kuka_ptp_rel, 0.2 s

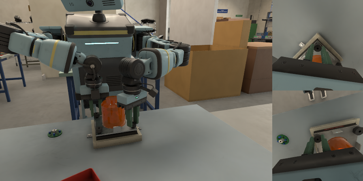R joints 121 23 -112 114 92 -70 -92, 398 -69 72, 0 0 -100, -1 100 0, 23. L joints 103 17 -90 82 -96 87 97, 527 58 72, 0 0 -100, 53 -85 0, 25. Torso joints 459. Base. Camera 1128 -97 404, -91 26 -31, 27 96 -1

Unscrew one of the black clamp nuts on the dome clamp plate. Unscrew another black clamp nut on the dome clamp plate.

R: PTP_REL {A1 -0.19, A2 0.15, A3 0.15, A4 -0.01, A5 -0.06, A6 0.01, A7 -24.70}
R: GRIP(0.0)
L: PTP_REL {A1 -0.57, A2 -0.17, A3 0.89, A4 -0.22, A5 -0.66, A6 0.84, A7 24.42}
L: GRIP(0.0)
